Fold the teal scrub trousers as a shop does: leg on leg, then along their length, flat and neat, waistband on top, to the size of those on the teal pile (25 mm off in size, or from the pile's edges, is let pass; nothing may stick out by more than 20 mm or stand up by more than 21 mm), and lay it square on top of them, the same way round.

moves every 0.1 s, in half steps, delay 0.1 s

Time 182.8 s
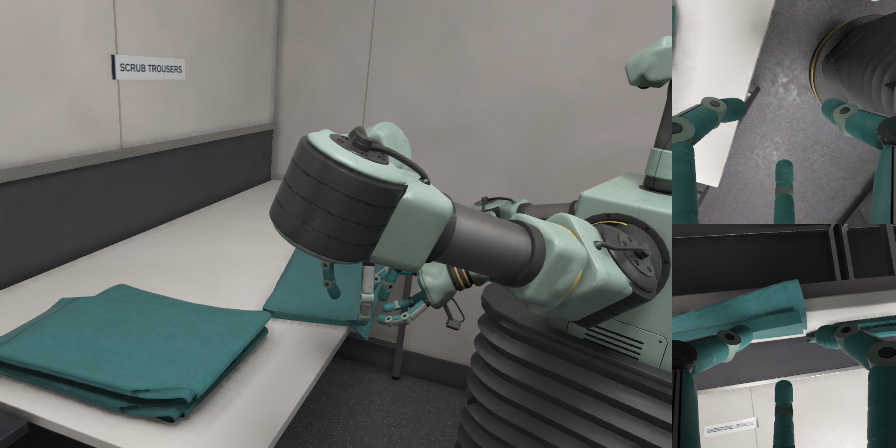C518 R536615474417553514455449427061t500461646i533519646m466519646e602583533 L519588425500599512585493553072t500544646i538478646m462478646e506527350

R521508483513494491500e489516483
R518506487512496492500e491514487
R515504490508496494500
R512500492
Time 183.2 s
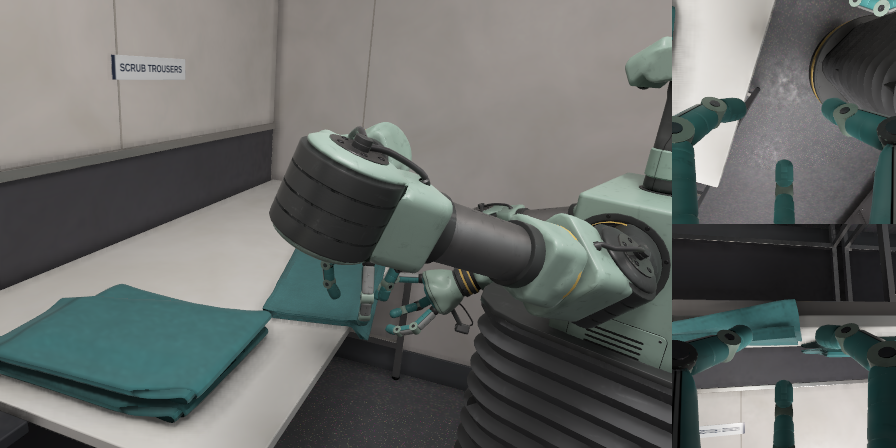C518 R539617471419557516455458422061t500461646i533519646m466519646e600585530 L519588425500599512585493553072t500544646i538478646m462478646e506527350

R508500494504498498500
hold
hold
hold
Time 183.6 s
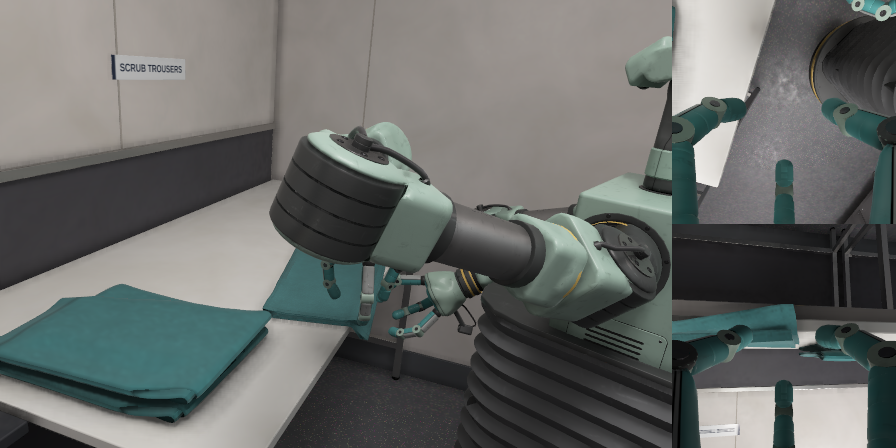C518 R540617471420557516455459421061t500461646i533519646m466519646e600585530 L519588425500599512585493553072t500544646i538478646m462478646e506527350

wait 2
R504496503
R505496502
hold
R504498500
hold
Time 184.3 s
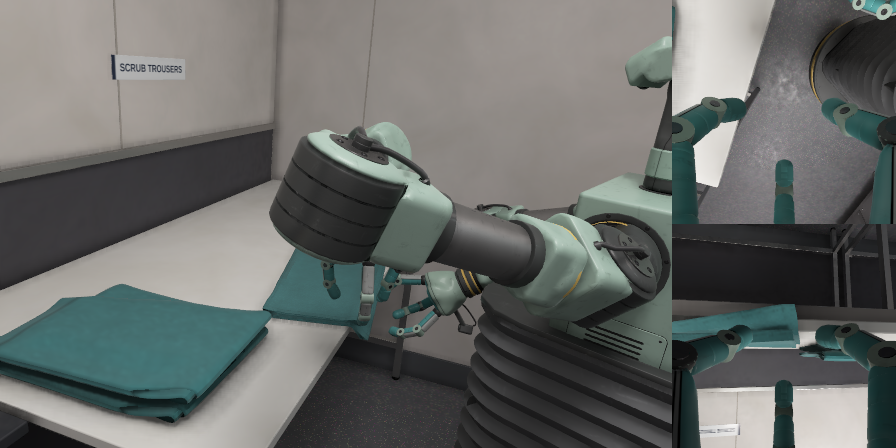C518 R540617471420557516455459421061t500461646i533519646m466519646e600585530 L519588425500599512585493553072t500544646i538478646m462478646e506527350

hold
R501502502t500497500i503501500m498501500
R497506504501500502500t500495500i504502500m497502500
R496512506i504502500m496502500
R495514507500500504500t500496500i503502500m497502500
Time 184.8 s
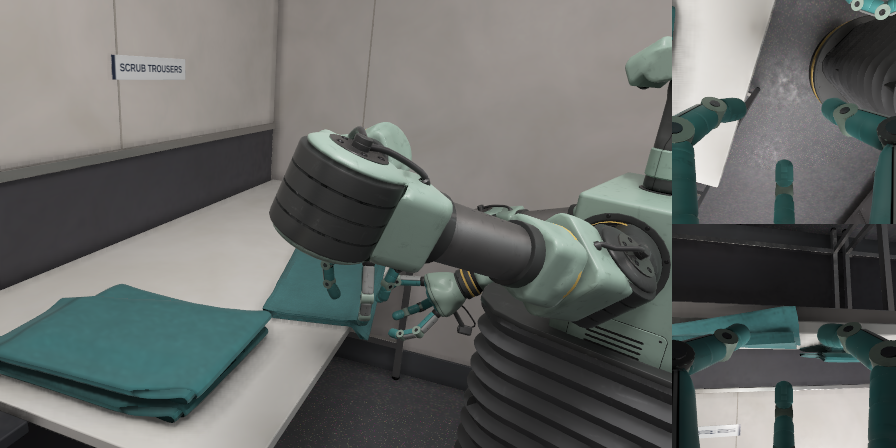C518 R540618472419557516455459420068t500457646i536521646m464521646e601586530 L519588425500599512585493553072t500544646i538478646m462478646e506527350

R493518508t500497500i503502500m497502500
R491520509t500496500i504502500m496502500
R491520509501500502500t500496500i504502500m496502500
R490522507i504502500m496502500
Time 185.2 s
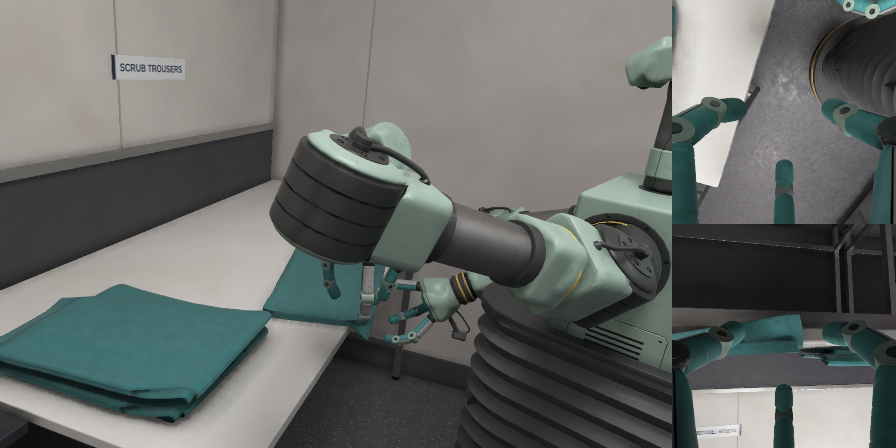C518 R538622473419556516456458421077t500453646i540523646m460523646e602587531 L519588425500599512585493553072t500544646i538478646m462478646e506527350

R488522508502500504500t500496500i504502500m496502500
R488520508t500496500i503502500m497502500
R487522506t500496500i504502500m497502500
R488522504498500501500t500497500i503502500m497502500
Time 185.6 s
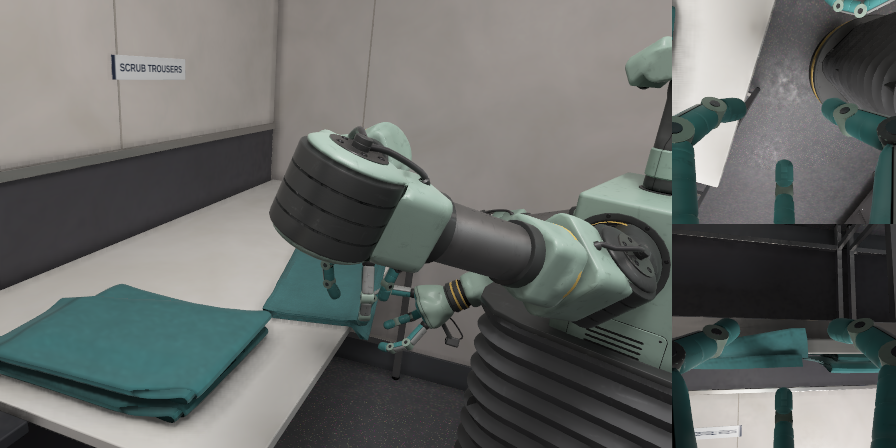C518 R535627475418554517456459420086t500448646i544525646m456525646e603589531 L519588425500599512585493553072t500544646i538478646m462478646e506527350

R487522504t500496500i504502500m496502500
R485522505i503502500m497502500
R483518506t500496500i504502500m496502500
R482514504t500498500i502501500m498501500e492492497
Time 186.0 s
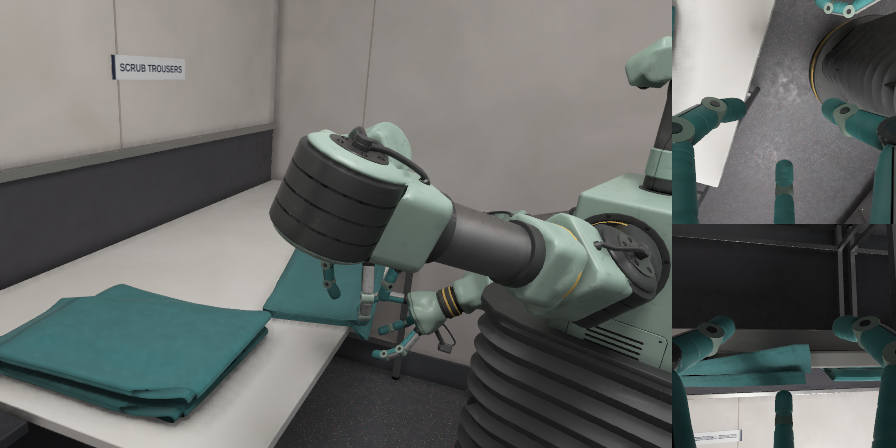C518 R532631476418555517456458421095t500444646i548528646m452528646e604590531 L519588425500599512585493553072t500544646i538478646m462478646e506527350

R480506505e488484499
R479500506t500501500i499500500m501500500
R477496507
R477494507
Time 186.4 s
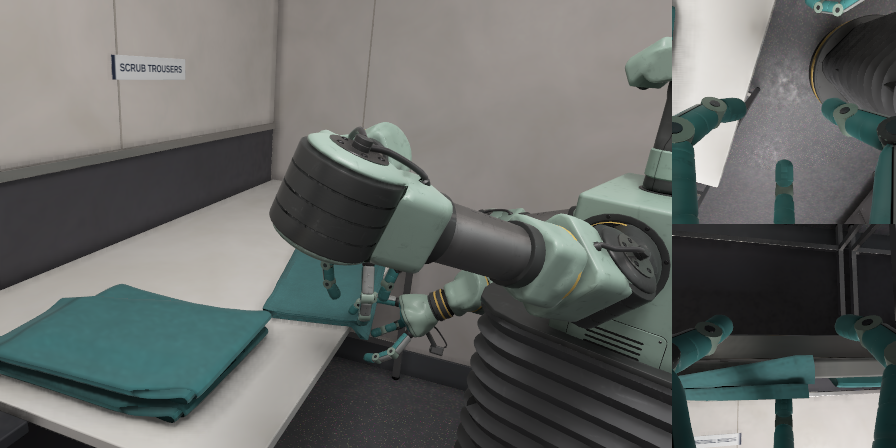C518 R528632476418555516456458421095t500445646i548528646m452528646e602587531 L519588425500599512585493553072t500544646i538478646m462478646e506527350

R479494508t500505500i494496500m506496500
R485494505t500503500i497498500m503498500
R491494504t500506500i491495500m509495500
R496494502t500516498i479488496m521488496
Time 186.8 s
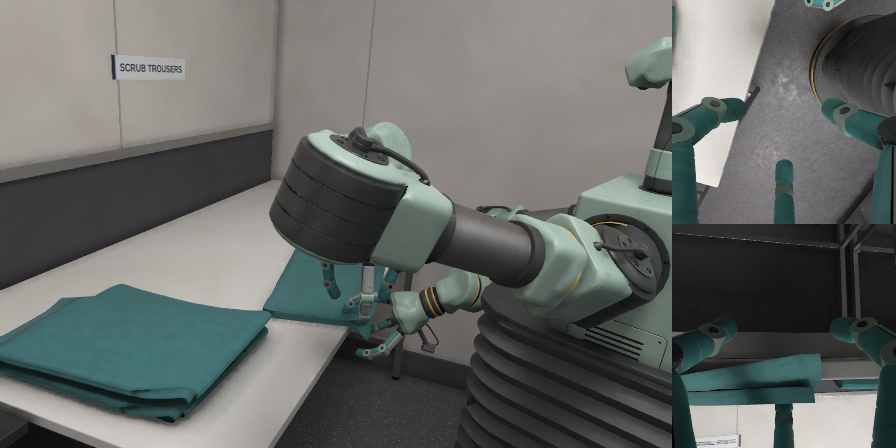C518 R525631478418555516456458421086t500448646i544525646m456525646e601586531 L519588425500599512585493553072t500544646i538478646m462478646e506527350

R500492500t500503500i496498500m504498500
R502492499t500511499i489493498m511493498
R502492499t500496501i508505502m493504502
R502490499t500500501i504502501m496502501
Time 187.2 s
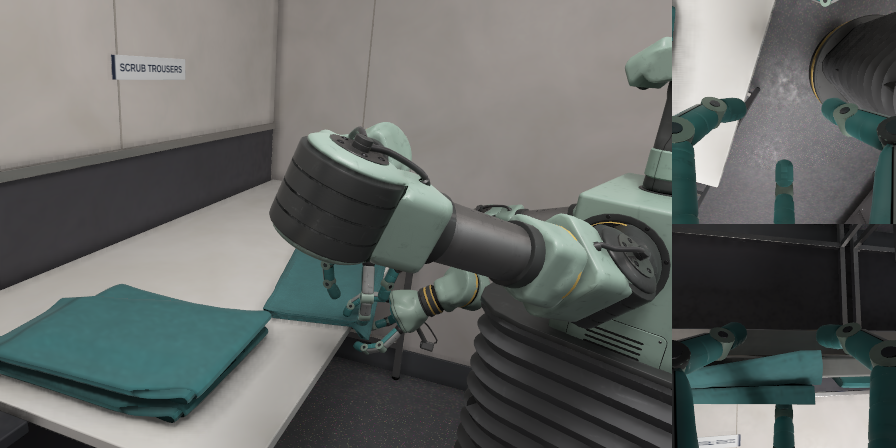C518 R524630478418555516456458421062t500459646i532519645m466519646e601585531 L519588425500599512585493553072t500544646i538478646m462478646e506527350

R503490501i505503501m494504501
R503490501i499500500m500501500
R503492501t500507499i491495499m510495499
R502492499t500504500i497498500m503498500
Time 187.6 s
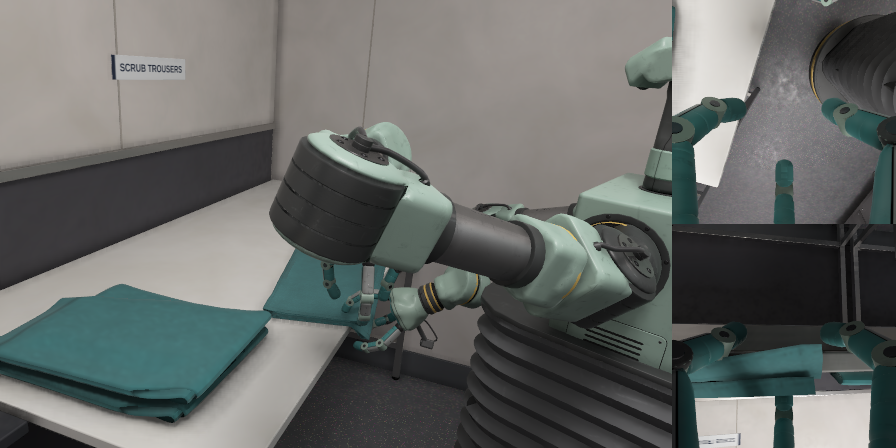C518 R524629478418555516456458421068t500458647i535520646m463522647e600585531 L519588425500599512585493553072t500544646i538478646m462478646e506527350

R502492499t500504500i498499500m504497500
Rt500508498i491495498m508495498
Rt500513497i485491496m515491496
Rt500499500i501501500m499500500
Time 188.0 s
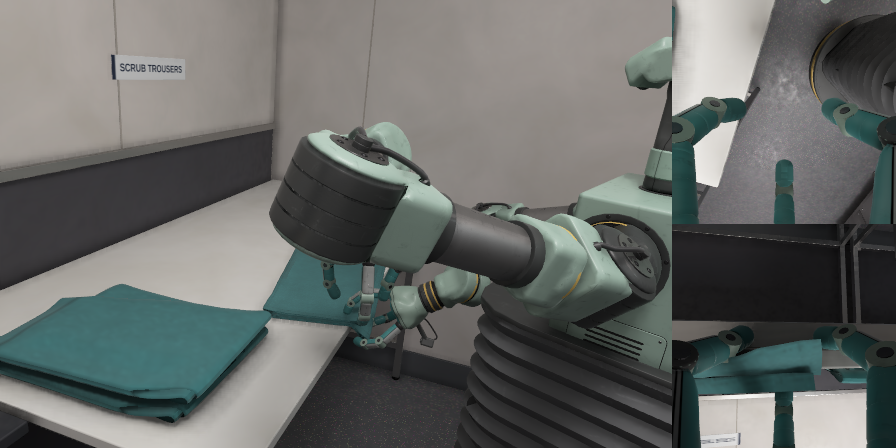C518 R524629478418555516456458421046t500468645i526515645m473516645e600584531 L519588425500599512585493553072t500544646i538478646m462478646e506527350

Ri507504502
Rm491506503
Rm496503501
Rm499501500
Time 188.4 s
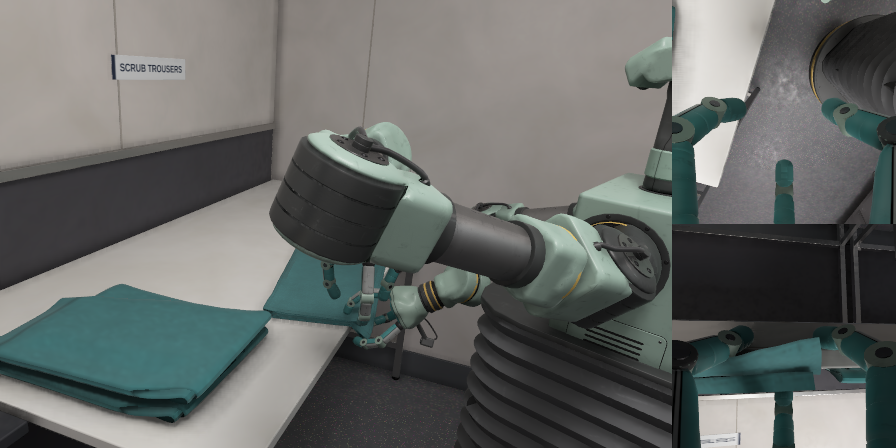C518 R524629478418555516456458421059t500462646i532519647m467519647e600584531 L519588425500599512585493553072t500544646i538478646m462478646e506527350

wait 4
Rt500503500i498499500m502499500
Rt500505499i493496498m506496498
Rt500502500i498499500m502499500
R502496499t500506499i492495498m507496498
Rt500502501i500500501m501500501
Rt500506499i492495498m508495498
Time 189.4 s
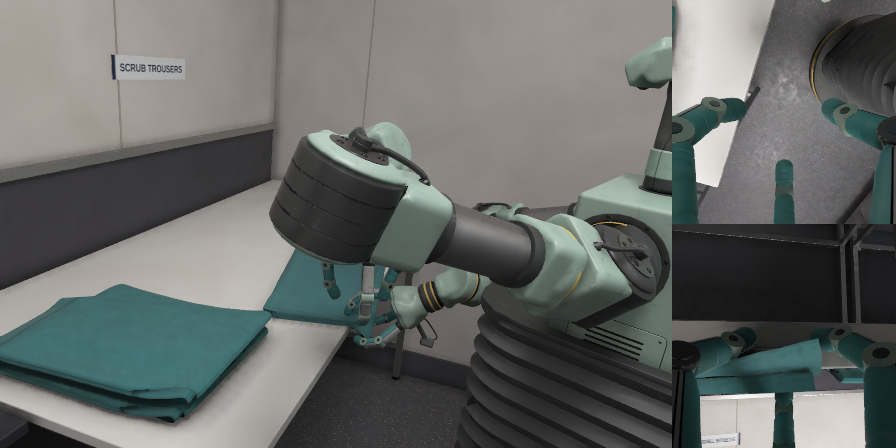C518 R524628478418555516456458421048t500467646i527516646m472516645e600584531 L519588425500599512585493553072t500544646i538478646m462478646e506527350

R502496499t500514495i483490493m517490493
Rt500521492i474485487m525485488
R501498497t500515495i482490492m519489492
Rt500504500i495497500m511494497
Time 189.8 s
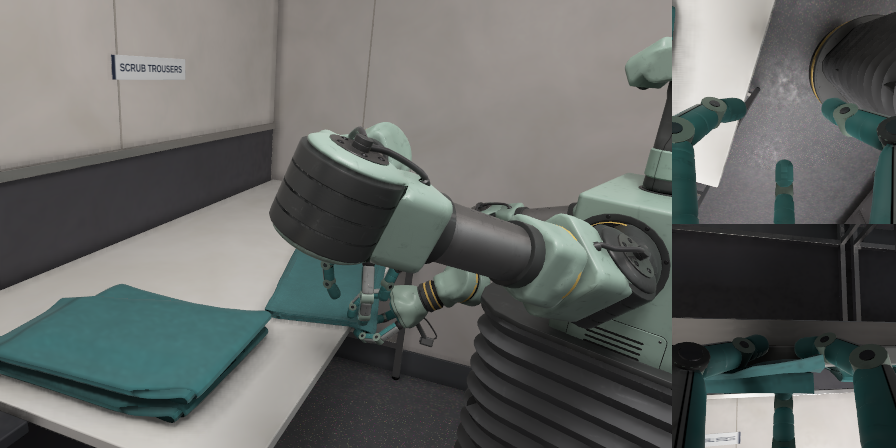C518 R524627478417554517456458421014t500484640i508505638m483509642e600584531 L519588425500599512585493553072t500544646i538478646m462478646e506527350

Rt500497503i504502505m507497499
Rt500495503i507504505m504499500
R504504498t500491504i512507506m498503502
Rt500489504i515509505m494505503
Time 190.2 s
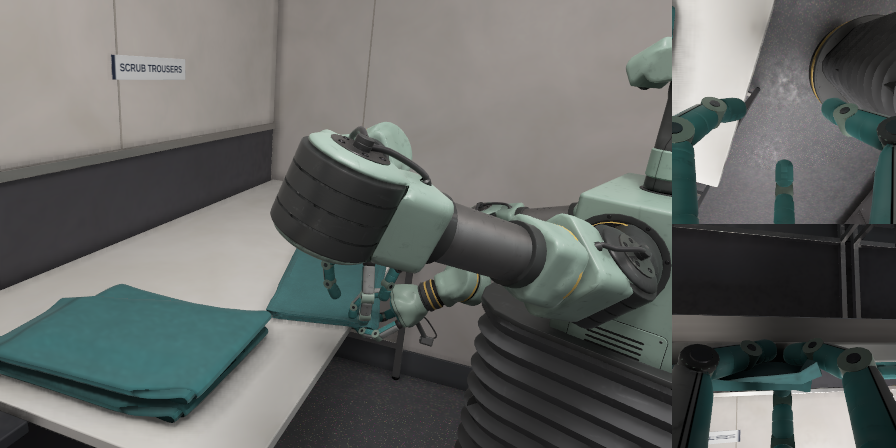C518 R524627477417554517457458421016t500483643i510505641m482508643e600584531 L519588425500599512585493553072t500544646i538478646m462478646e506527350

Rt500491503i512508504m494505503
Rm495505502
Rt500501500i501501501m500501501
Rt500506499i493496498m507497498
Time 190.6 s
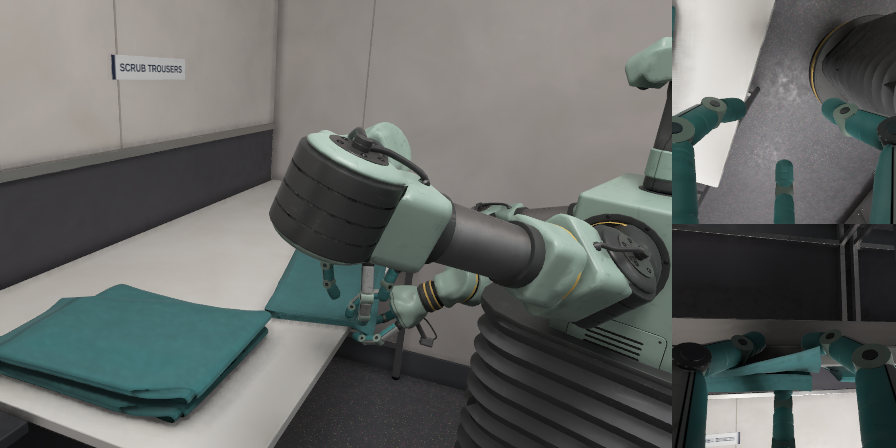C518 R524628477418554516456458421039t500473646i523514646m475514646e600584531 L519588425500599512585493553072t500544646i538478646m462478646e506527350

R504496500t500514495i482489492m519490492
R504494500t500524489i471483482m531483482
R506492499t500528483i467481474m537479472
R508496498t500520488i477487482m533481475
